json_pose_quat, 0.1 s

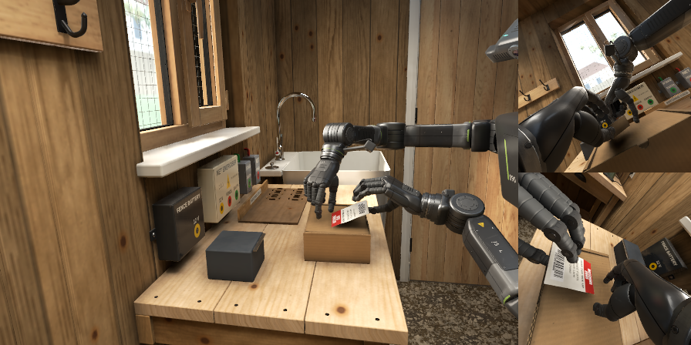R 572 33 895, 0 0 -100, 46 89 0, 27, tips 15 19 125, 14 79 126, 6 43 75, -10 40 66, -21 39 60. L 476 73 934, 84 -27 -47, -48 3 -88, 28, tips 16 -25 124, 21 -67 126, 4 -67 125, -13 -68 122, -27 -70 109. Base. Camera 513 968 1209, 24 -95 -21, -97 -24 -5
{"right": {"position": [0.572, 0.033, 0.895], "rotation": [0.000, -0.234, -0.972, -0.001], "gripper": 0.027, "thumb": [0.015, 0.019, 0.125], "index": [0.014, 0.079, 0.126], "middle": [0.006, 0.043, 0.075], "ring": [-0.010, 0.040, 0.066], "little": [-0.021, 0.039, 0.060]}, "left": {"position": [0.476, 0.073, 0.934], "rotation": [0.281, -0.545, 0.662, -0.432], "gripper": 0.028, "thumb": [0.016, -0.025, 0.124], "index": [0.021, -0.067, 0.126], "middle": [0.004, -0.067, 0.125], "ring": [-0.013, -0.068, 0.122], "little": [-0.027, -0.070, 0.109]}, "base": [0.000, 0.000, 0.000]}

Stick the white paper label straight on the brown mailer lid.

{"right": {"position": [0.553, 0.034, 0.898], "rotation": [0.001, -0.153, -0.988, -0.001], "gripper": 0.026, "index": [0.015, 0.075, 0.126], "ring": [-0.010, 0.040, 0.067]}, "left": {"position": [0.505, 0.120, 0.950], "rotation": [0.274, -0.542, 0.683, -0.407], "gripper": 0.027, "thumb": [0.015, -0.026, 0.124], "index": [0.021, -0.067, 0.125]}}
